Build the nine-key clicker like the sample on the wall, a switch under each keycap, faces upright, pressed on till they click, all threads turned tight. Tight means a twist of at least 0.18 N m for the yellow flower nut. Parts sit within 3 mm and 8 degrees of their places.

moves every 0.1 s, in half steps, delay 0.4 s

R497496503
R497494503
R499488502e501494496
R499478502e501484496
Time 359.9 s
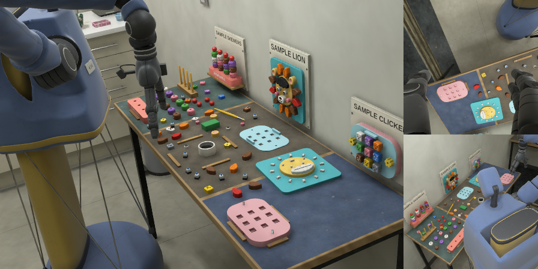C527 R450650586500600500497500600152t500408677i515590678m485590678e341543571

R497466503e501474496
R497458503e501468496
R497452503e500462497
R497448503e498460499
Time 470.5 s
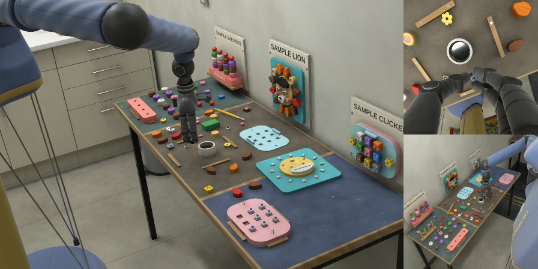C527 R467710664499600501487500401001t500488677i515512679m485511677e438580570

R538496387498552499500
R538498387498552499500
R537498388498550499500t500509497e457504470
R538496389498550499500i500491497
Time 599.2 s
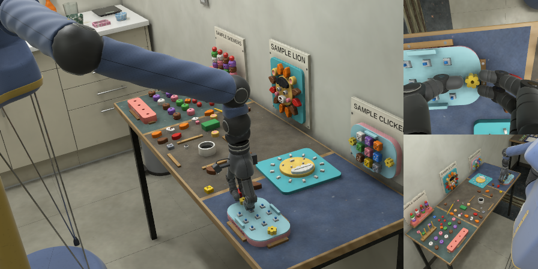C527 R506724578500600500454500589025t500476659i515523660m485524660e415582549

R499496502500404500500e514494511
R497496503500406500500
R496496502500406500500
R496496502500406500500e514492511
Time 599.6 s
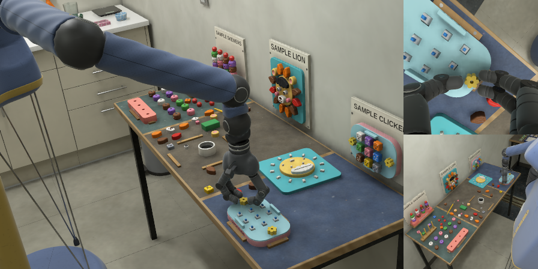C527 R506724579500600500411500545025t500476659i515523660m485524660e416581550

R494496501500404500500
R496496502500406500500e510498510
R496496502500406500500
R497496500500406500500
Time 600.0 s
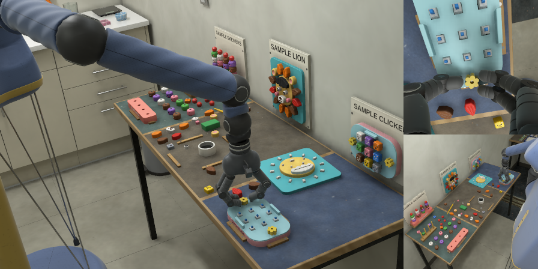C527 R506724579500600500406500465025t500476659i515523660m485524660e418578551

R494496501500406500500
R496496502502404501500e512498507
R496496502502420501500
R494496501500458500500
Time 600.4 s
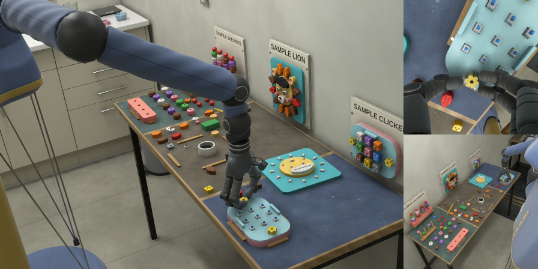C527 R506724579500600500453499412025t500476659i515523660m485524660e418576552

R497496500
R497498500501500498500
hold
R497496500500500500500
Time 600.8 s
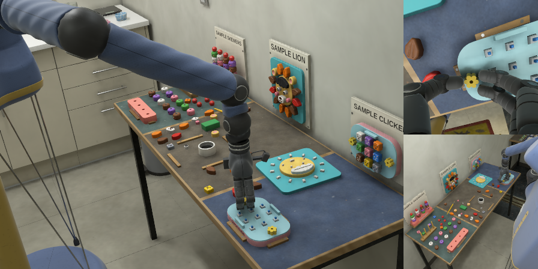C527 R506724579499600500515500401025t500476659i515523660m485524660e419575552

Rt500505500i500495500m500495500
hold
Rt500504500i500495500m500495500
Rt500498500i500495500m500495500
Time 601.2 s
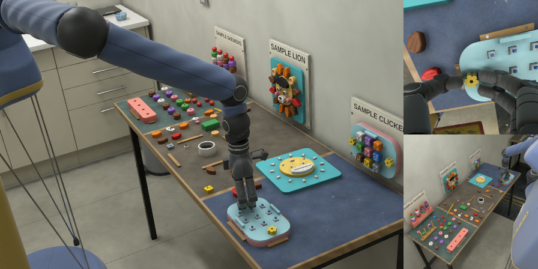C527 R505724579500600500516500401025t500476659i515523660m485524660e419575552

Ri500501500m500495500
Ri500501500m500498500
Rt500504498i500498499m500499499
Rt500507497i500494498m500497498
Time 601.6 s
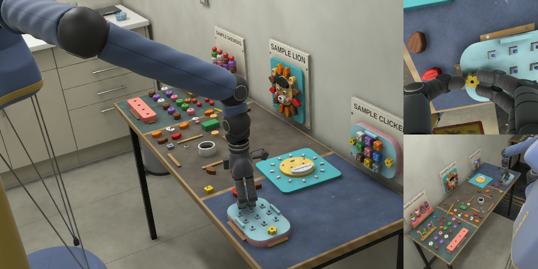C527 R506724580500600500516500401017t500479659i515518660m485519660e419575552

R497496500500516500500t500505498i500496498m500498498
R497496500500552500500t500504498i500496498m500497498
R497496500500582500500t500505498m500496498
R498496499500596500500t500506497i500495497m500495497e506514505
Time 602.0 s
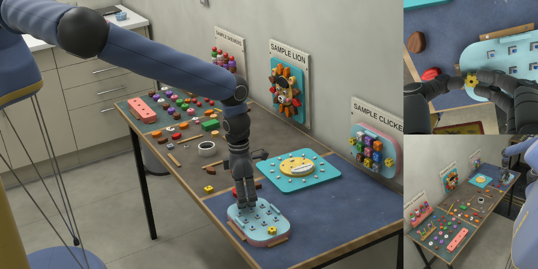C527 R505724579500600500516500401015t500479658i515517660m485517660e419575552

R498496499500596500500t500507497i500494497m500494497
R500496500498596499500i500493497
R498496499498596499500t500508496m500493496
R498496499500596500500t500509496i500492496m500492496
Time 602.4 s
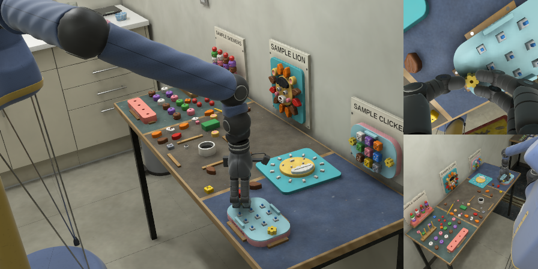C527 R506724579499600500463500407015t500479658i515517660m485517660e418576552

R498496499500596500500
R498496499500596500500
R498496499500594500500
R497496497500594500500
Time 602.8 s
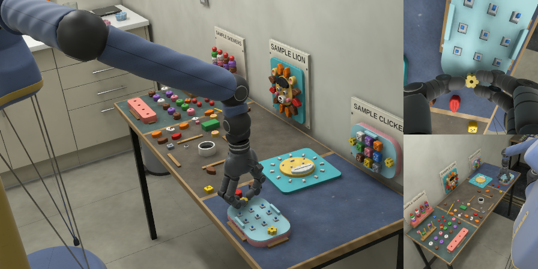C527 R506724579500600500410500456014t500480658i515517660m485517660e418577551

R497496497498596499500
R497496497498598499500
R497498497501596498500e493534497
R496498499501596498500
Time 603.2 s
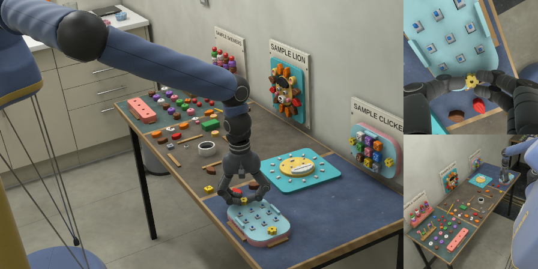C527 R506724579499600500402499518014t500480658i515517660m485517660e418577551

R496498499500610500500e494530498
R496498499500608500500
R496498499500600500500e503516503
R496498499500598500500
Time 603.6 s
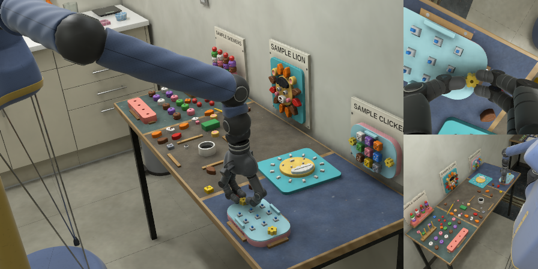C527 R506724578500600500442500582014t500480658i515517660m485517660e416581550

R496498502500596500500
R496498502500596500500e505516504
R496498502500596500500
R496498502500596500500
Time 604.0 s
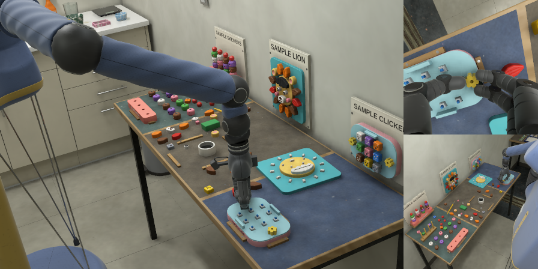C527 R505724578500600500518500598014t500480658i515517660m485517660e414584548

R496498502499596502500e509516508
R496498502499594502500
R497498503500596500500
R497498503500596500500e502514504
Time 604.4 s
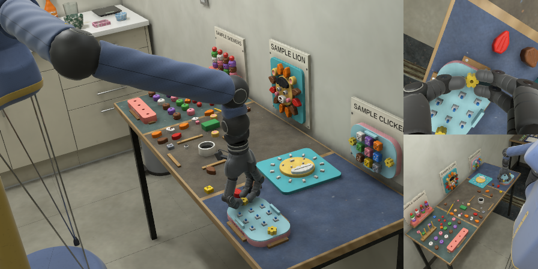C527 R505724578500600500573500568014t500480658i515517660m485517660e413586548

R497498503500596500500
R497498503500596500500
R497498503500596500500e508516506
R499498502500586500500
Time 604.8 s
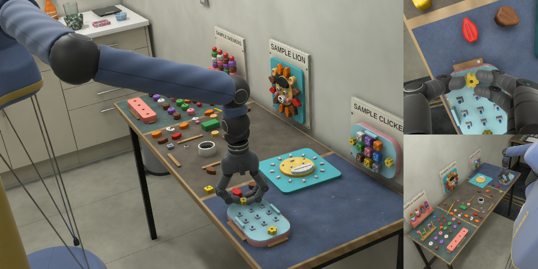C527 R505724579500600500600500493014t500480658i515517660m485517660e411591547

R497498500500550500500t500508497i500491495
R497498500500516500500
hold
hold
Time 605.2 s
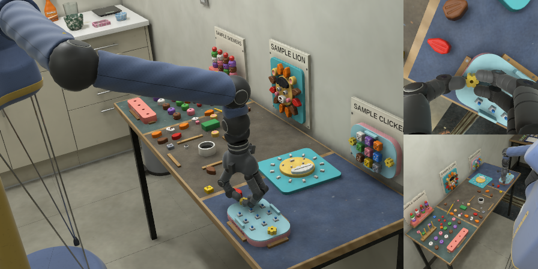C527 R505724579500600500576500435014t500480658i515517660m485517660e411593547

Rt500506498i500494497m500494497
Rt500502499i500498499m500498499
Rt500499500i500501500m500501500
Rt500498500i500502500m500503500
Rt500496500i500504500m500504500
Rt500496500i500504500m500504500
Rt500497500m500503500
Rt500499500i500502500m500503500
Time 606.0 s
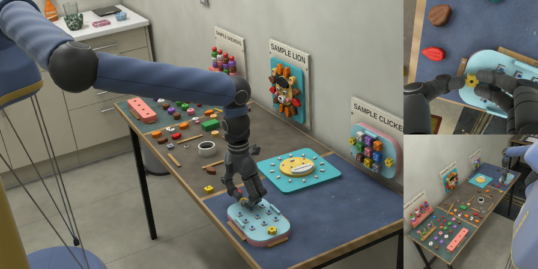C527 R505724579500600500566500424017t500478658i515518660m485518660e410594547

Rt500501500
Rt500501500i500501500
R496496502500492500500
R497496500500456500500e512496507
R497496500500420500500
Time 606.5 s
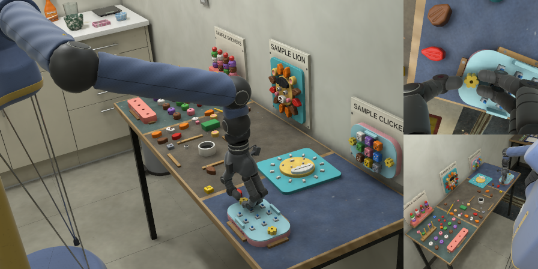C527 R505724579500600500566500425025t500475658i515522660m485522660e411594547

R496496499500406500500
R496496499500404500500e516482508
R496496499500404500500
R497496497500404500500e512488507
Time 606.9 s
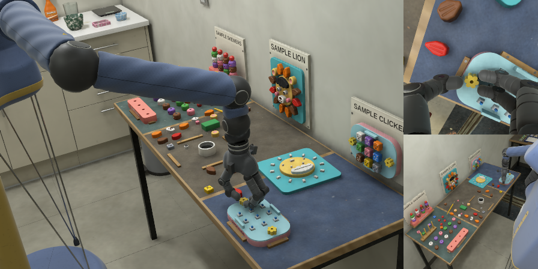C527 R505724579500600500581500442025t500475658i515523660m485523660e411594547

R498496499500404500500
R498496499500404500500
R497496500500404500500e514488509
R497496500500404500500
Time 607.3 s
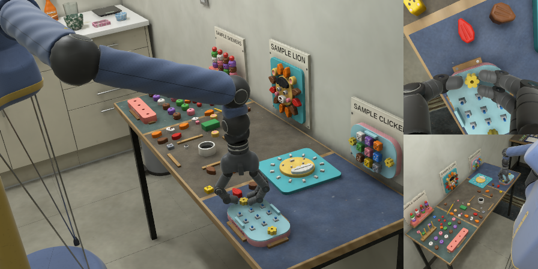C527 R505724579500600499599500512025t500475658i515523660m485523660e412590548

R498496499500404500500
R498496499500404500500e517486511
R498498499500404500500
R500496500500404500500e512490510
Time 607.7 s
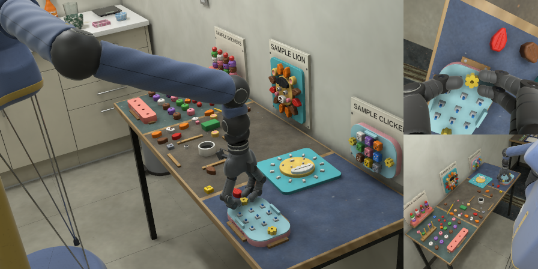C527 R505724579500600499558500581025t500475658i515523660m485523660e413586548

R497496500500404500500
R499496502500404500500
R499496502500404500500e517494511
R499496502500404500500
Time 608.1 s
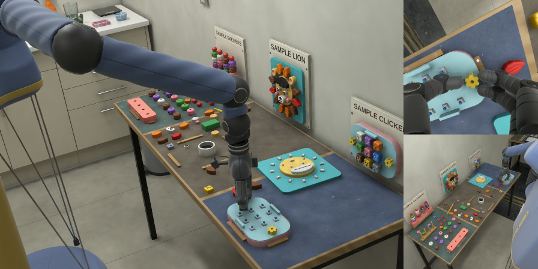C527 R506724578500600500489500599025t500475658i515523660m485523660e415583549

R499496502500404500500
R497496503500404500500
R497496503501404498500e512496507
R496496502500404500500
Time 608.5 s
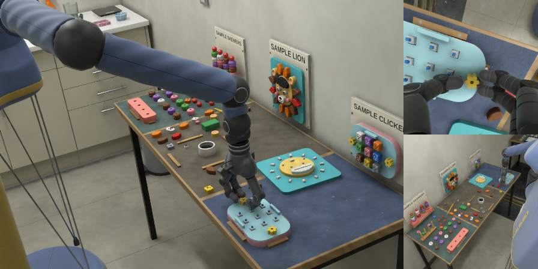C527 R506724578500600500425500566025t500475658i515523660m485523660e416581550

R497496500500404500500
R496498502500406500500e512500510
R496498502500404500500
R497496503500404500500
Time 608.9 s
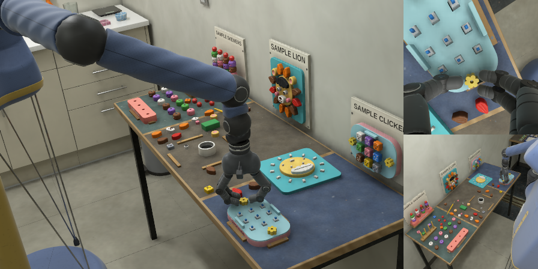C527 R506724579500600500400500497025t500475658i515523660m485523660e417579551

R496496502500402500500
R496496502503402500500e511500506
R494496501502406501500
R494496501500406500500
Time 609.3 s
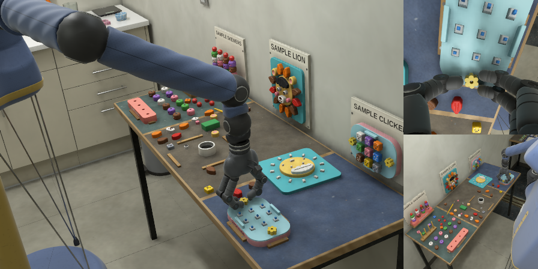C527 R506724579500600500421500439025t500475658i515523660m485523660e418578551

R494496501500408500500
R497496500501440498500
R497496500501478498500
hold
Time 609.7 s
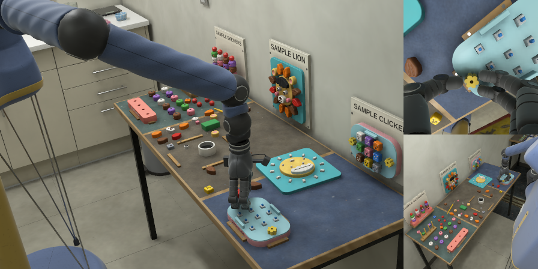C527 R506724579499600500492500400025t500475658i515523660m485523660e419576552

hold
hold
hold
Rt500505501i500495500m500495500
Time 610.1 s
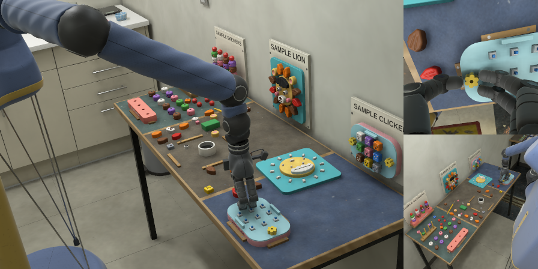C527 R505724579500600500519500402025t500475658i515523660m485523660e419574552

hold
Rt500505500i500495500m500495500
Rt500499500i500495500m500495500
Ri500500499m500495500
Rt500498499m500495499
Rm500494499
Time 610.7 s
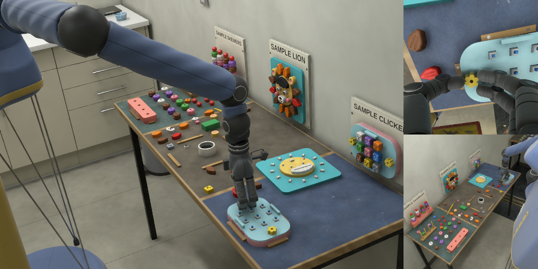C527 R505724579500600500519500402017t500479659i515519660m485519660e419574552

hold
Rm500495500
Rm500494499
Rm500494499
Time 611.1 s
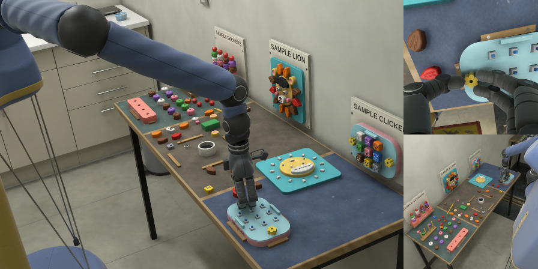C527 R505724579500600500519500402016t500478659i515518660m485514660e419574552

Rt500505499i500498500m500497498
Rt500508497i500495498m500495496
Rt500510495i500493497m500493495
R500496503500518500500t500509496m500492495e509510505
R500496503500556500500t500509496i500492497m500491495
R502496501500586500500
R502498501500596500500e509514505
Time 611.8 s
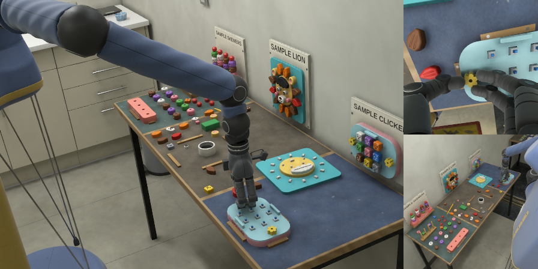C527 R505724579500600500519500402013t500479658i515518660m485512661e419574552

R502498501500598500500
R503498500500598500500
R501498498500598500500e506514505
R501498498500598500500
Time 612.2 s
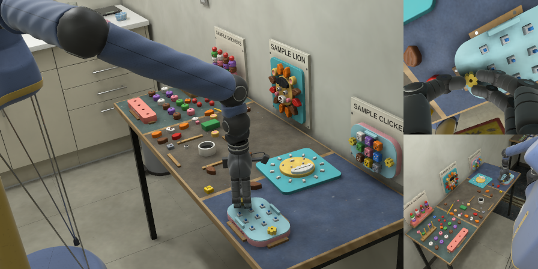C527 R505724579500600500482500402012t500480658i515518660m485512661e419575552

R503498497500598500500
R501498496498598499500e506510505
R501498496498598499500
R499498494500596500500
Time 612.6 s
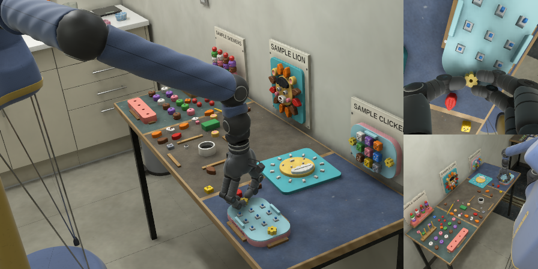C527 R506724579500600500416500446012t500480658i515518660m485512661e418578551

R499498494500596500500e502514504
R497498495500598500500
R497498495498598499500
R495498493498598499500e502512501
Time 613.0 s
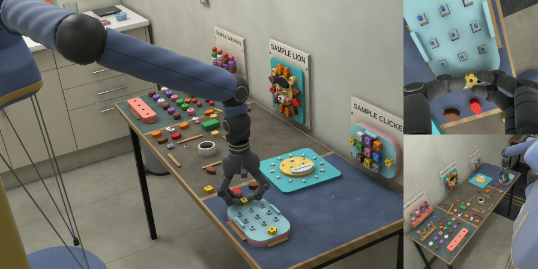C527 R506724579500600500400500508012t500481658i515518660m485512661e417579551

R494498495500598500500e502512501
R495498496500598500500e500510503
R494498498500598500500
R494498498500596500500e503514503
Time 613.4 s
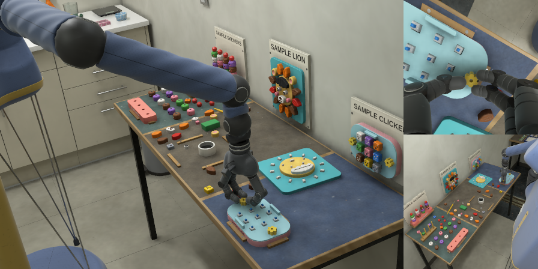C527 R506724579500600500438500579012t500481658i515518660m485512661e416582550

R496498499500596500500
R494498501498596499500i500491496
R494498501498596499500e503516503
R494498501500596500500
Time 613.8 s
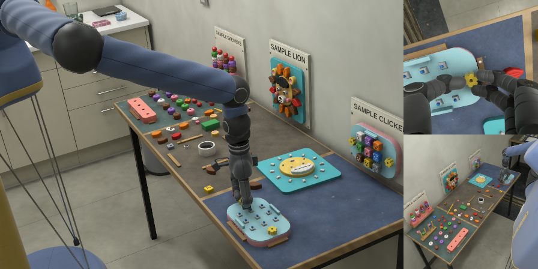C527 R506724578500600500498500600012t500481658i515518660m485512661e415583549

R496498502500596500500
R496498502500596500500e506516505
R496498505500596500500
R497498503500596500500
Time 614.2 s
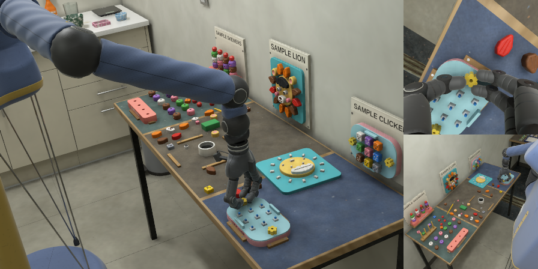C527 R505724578501600500572500569012t500480658i515518660m485512661e412587548

R497498503500596500500e508516506
R499498504500594500500
R499498504500596500500e509518508
R499498504500584500500
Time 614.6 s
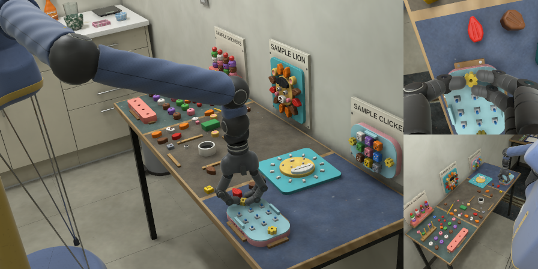C527 R505724578500600500599500512012t500480658i515518660m485512661e412589547

R499498504500548500500
hold
hold
Rt500507497i500492496m500492495
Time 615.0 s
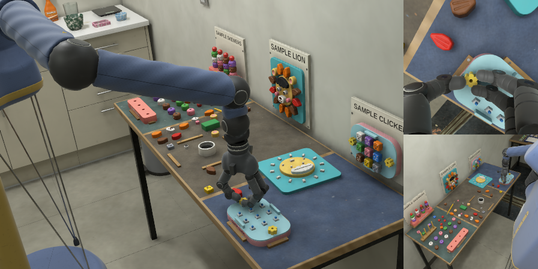C527 R505724579500600499582500442012t500480658i515518660m485512661e411593547

Rt500503499i500496498m500496498
Rt500499500i500501500m500501500
Rt500498500i500502500m500502500
Rt500497500i500503500m500503500
Rt500496500i500504500m500504500
Rt500495500i500505500m500512500
Rt500498500i500502500m500512499
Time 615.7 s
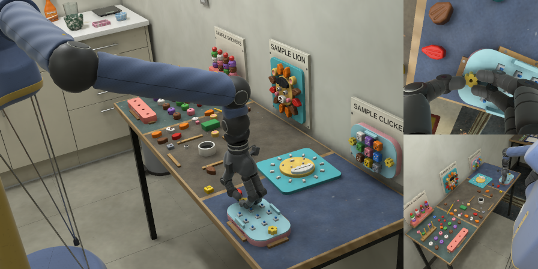C527 R505724579500600499567500426013t500480658i515518660m485512661e410594547

Rm500510499
Rt500501500m500502499
Rm500499500
R496496499500472500500m500498500
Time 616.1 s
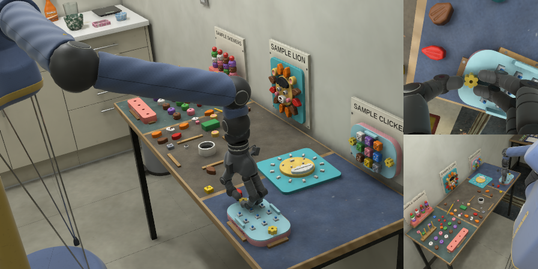C527 R505725579500600499568500426025t500475658i515523660m485520661e411594547

R496496499500432500500m500498500e511488506
R496498499500410500500
R496498499500406500500e512484507
R497496500502406501500
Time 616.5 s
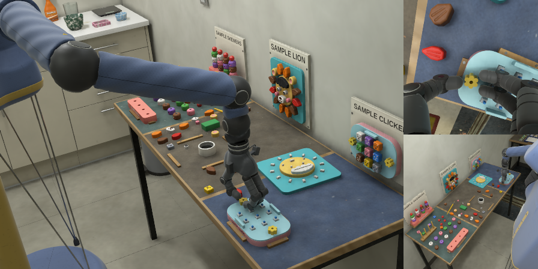C527 R505724579500600499568500426026t500475658i515523660m485525660e411594547

R498496499502404501500e514486509
R497496497500404500500
R498496499501406498500
R497496500500406500500
